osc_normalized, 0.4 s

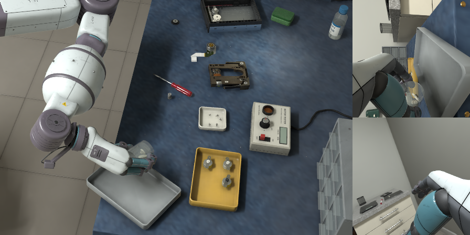R 638 -98 267, 13 87 -48, 93 5 35, 119, tips 21 -14 152, 30 130 154, 6 130 155. L 457 664 63, -31 76 -57, -89 -44 -9, 45, tips 22 -23 153, 30 -89 155, 5 -89 154. Camera 1332 346 1296, -59 28 -76, 36 93 7

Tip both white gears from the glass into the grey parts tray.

[0.000, 0.000, 0.000, 0.000, 0.000, 0.000, -1.00, 0.000, 0.000, 0.000, 0.000, 0.000, 0.000, 0.000, 0.000, 0.000, 0.025, -0.031, -0.016, 0.188, 0.258, -0.132, 0.49, 0.000, 0.000, 0.000, 0.000, 0.000, 0.000, 0.000, 0.000, 0.000]
